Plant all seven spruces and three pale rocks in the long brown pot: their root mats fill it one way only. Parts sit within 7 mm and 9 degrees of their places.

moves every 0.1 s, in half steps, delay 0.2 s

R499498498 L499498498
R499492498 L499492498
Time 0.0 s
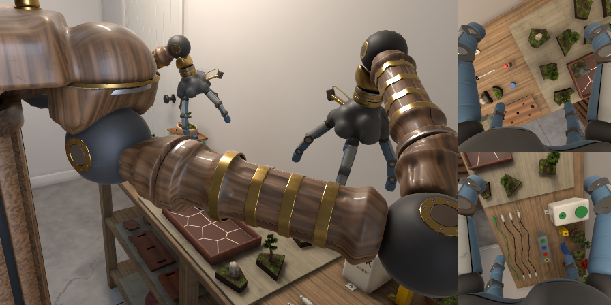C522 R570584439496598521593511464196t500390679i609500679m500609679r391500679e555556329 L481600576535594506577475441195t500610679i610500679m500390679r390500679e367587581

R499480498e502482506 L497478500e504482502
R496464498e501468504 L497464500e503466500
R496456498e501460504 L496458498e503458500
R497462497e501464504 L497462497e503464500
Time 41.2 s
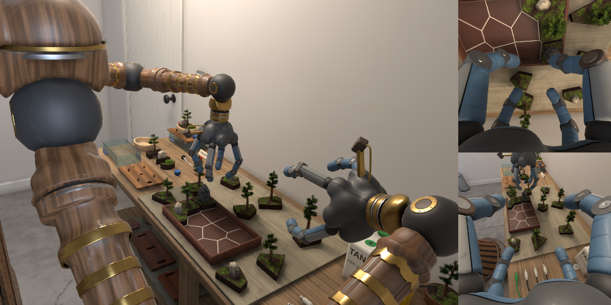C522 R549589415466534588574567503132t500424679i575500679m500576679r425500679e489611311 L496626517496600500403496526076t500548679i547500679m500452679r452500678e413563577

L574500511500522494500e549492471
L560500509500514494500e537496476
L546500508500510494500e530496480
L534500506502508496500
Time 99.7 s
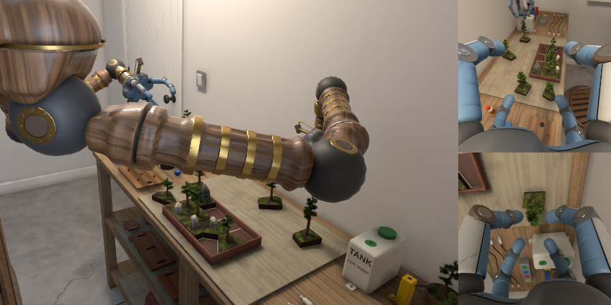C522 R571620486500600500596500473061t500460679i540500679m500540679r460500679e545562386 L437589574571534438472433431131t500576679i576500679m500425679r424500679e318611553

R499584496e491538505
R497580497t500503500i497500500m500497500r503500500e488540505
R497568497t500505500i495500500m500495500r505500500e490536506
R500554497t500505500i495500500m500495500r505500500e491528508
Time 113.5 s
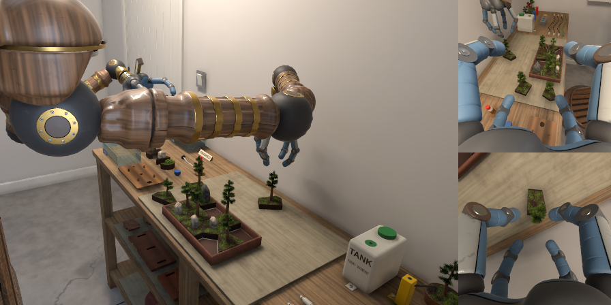C522 R547621539499600499566501575073t500454679i545500679m499546679r454500679e532552434 L437589574571534438472433431131t500576679i576500679m500425679r424500679e318611554

hold
R499500496
hold
R499504496
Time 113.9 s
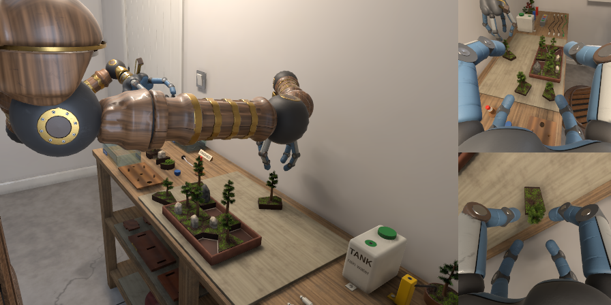C522 R548625539500600500569500573073t500454679i545500679m500546679r454500679e531555436 L437589574571534438472433431131t500576679i576500679m500425679r424500679e318611554

R499520496
R499542496
R499564498e486532509
R500576497e486534512
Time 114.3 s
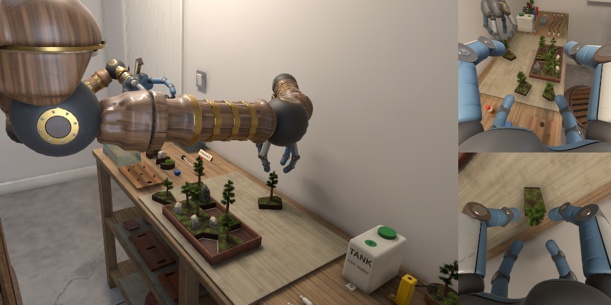C522 R548628539500600500569500573073t500454679i545500679m500546679r454500679e531556436 L437589574571534438472433431131t500576679i576500679m500425679r424500679e318611554

R499582496e485538513
R499580496t500502500i497500500m500498500r503500500
R499566498t500504500i495500500m500496500r505500500
R500552497i495500500r505500500
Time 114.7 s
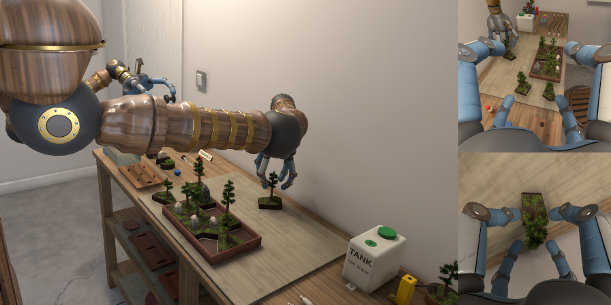C522 R548646539500600499569500573073t500454679i545500679m500546679r454500679e529563437 L437589574571534438472433431131t500576679i576500679m500425679r424500679e318611553

R499538496t500504500i495500500m500496500r505500500
R499526496t500504500i495500500m500496500r505500500
R499512496t500504500i495500500m500496500r505500500
Rt500504500i495500500m500496500r505500500
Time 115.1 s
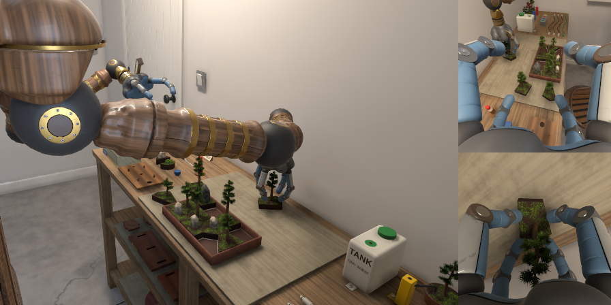C522 R548657539500600500569500573064t500458678i540500679m500542679r460500679e526570438 L437589574571534438472433431131t500576679i576500679m500425679r424500679e318611553

R499498498t500504500i494500500m500496500r505500500
R499498498t500504501i494500500m500496501r505500500
Rt500504501i494500500m500496501r506500500
Rt500505500i494500500m500495500r506500500
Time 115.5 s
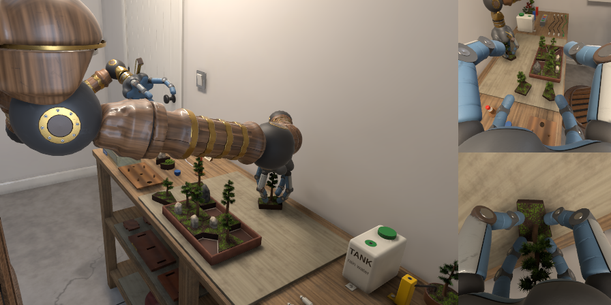C522 R548658540500600500569500573054t500464678i534500679m500537679r465500679e526571438 L437589574571534438472433431131t500576679i576500679m500425679r424500679e318611553

Rt500506500i494500500m501494500r506500500
Rt500506500i494500500m501494500r506500500
Rt500505500i494500500m500494500r506500500
Rt500506500i494500500m500494500r506500500
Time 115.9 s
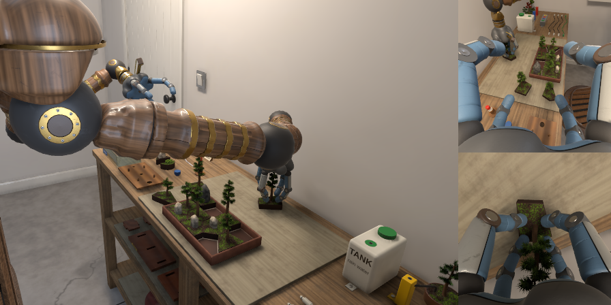C522 R548658540500600500569500573042t500470679i527500679m500532679r472500679e526571438 L437589574571534438472433431131t500576679i576500679m500425679r424500679e318611553

Rt500506499i494500499m500494499r506500499
Rt500506499i494500499m500494499r506500499
Rt500505500i494500500m500494500r506500500
Rt500504500i495500500m500495500r505500500
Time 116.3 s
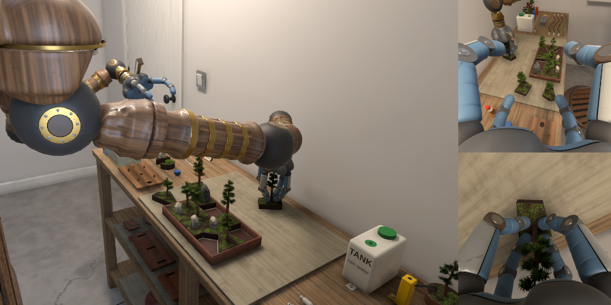C522 R548658540500600500569500573028t500477679i520500679m500525679r479500679e526571438 L437589574571534438472433431131t500576679i576500679m500425679r424500679e318611553

Rt500504500i495500500m500495500r505500500
Rt500505500i494500500m500494500r506500500
Ri494500500m500494500r505500500
Rt500505500i499500499m500494499
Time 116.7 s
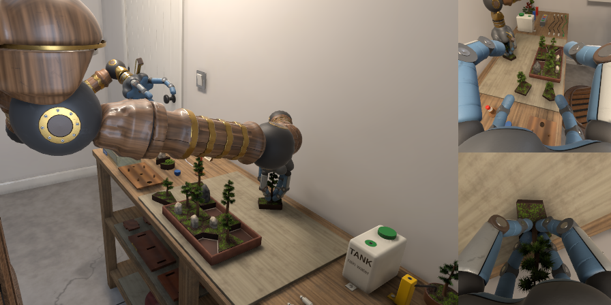C522 R548658540500600500569500573017t500482679i515500679m500519679r484500679e526571438 L437589574571534438472433431131t500576679i576500679m500425679r424500679e318611553

Rt500505500m500494500r501500499
Rt500505500m500494500
Rt500502498i491500496m500495497r507500496
Rt500505496i487500494m500491493r512500494
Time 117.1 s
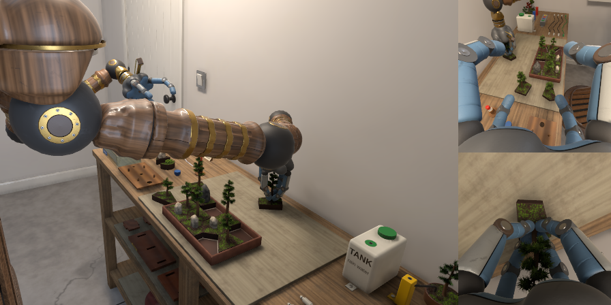C522 R548658540500600500569500573008t500487680i514500679m500514680r486500680e526571438 L437589574571534438472433431131t500576679i576500679m500425679r424500679e318611553

Rt500508494i484500493m500487491r516500492
Rt500508495i486500493r514500493
Rm500488493
hold
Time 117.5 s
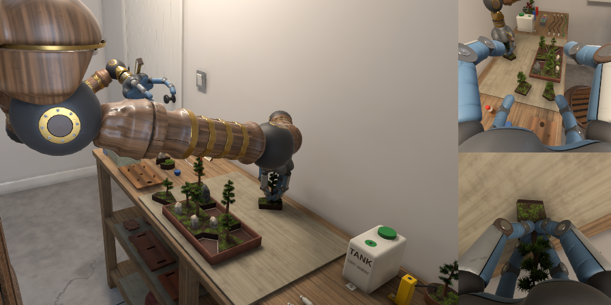C522 R548658540500600500569500573007t500487679i512500679m500513679r487500679e526571438 L437589574571534438472433431131t500576679i576500679m500425679r424500679e318611553

R499496496
R499494496
R500486497
R500478497
